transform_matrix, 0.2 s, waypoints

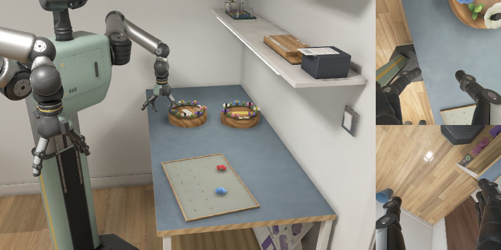R 419 -325 393, 0 0 -100, 0 100 0, 126, tips 0 -75 145, 23 74 147, 0 74 147, -23 74 147. L 61 522 145, 0 0 -100, 84 54 0, 59, tips 0 39 145, 23 -103 129, 0 -37 147, -23 -102 129. Base. Camera 1249 -820 944, -54 71 -45, 80 60 -1
right matrix: -1.000 0.000 -0.002 0.419 0.000 1.000 0.001 -0.325 0.002 0.001 -1.000 0.393; gripper: 0.126; thumb: 0.000 -0.075 0.145; index: 0.023 0.074 0.147; middle: 0.000 0.074 0.147; ring: -0.023 0.074 0.147
left matrix: -0.536 0.844 -0.004 0.061 0.844 0.536 -0.001 0.522 0.002 -0.004 -1.000 0.145; gripper: 0.059; thumb: 0.000 0.039 0.145; index: 0.023 -0.103 0.129; middle: 0.000 -0.037 0.147; ring: -0.023 -0.102 0.129
base: 0.000 0.000 0.000

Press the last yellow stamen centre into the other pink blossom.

right matrix: -1.000 -0.001 -0.001 0.420 -0.001 1.000 0.000 -0.325 0.001 0.000 -1.000 0.393
left matrix: -0.536 0.844 -0.004 0.059 0.844 0.536 -0.006 0.518 -0.003 -0.006 -1.000 0.146; middle: 0.000 -0.038 0.147; ring: -0.023 -0.102 0.130
